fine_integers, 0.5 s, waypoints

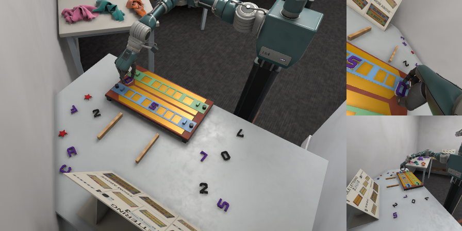R 476 -522 60, 1 0 -100, 99 -16 1, 23, tips 15 20 125, 15 72 125, 6 45 63, -10 43 56, -22 42 51. Base. Camera 1106 47 886, -54 -27 -79, -52 85 6
47564,-52200,6024,23871,20251,98,2308,1499,2040,12456,1476,7246,12536,638,4450,6275,-1007,4341,5574,-2190,4183,5072,0,0,0

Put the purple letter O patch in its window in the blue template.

51058,-45337,3716,22201,22095,47,754,1591,3234,12253,1610,6101,12335,638,4452,6266,-1037,4282,5598,-2152,4183,5071,-18,-15,2
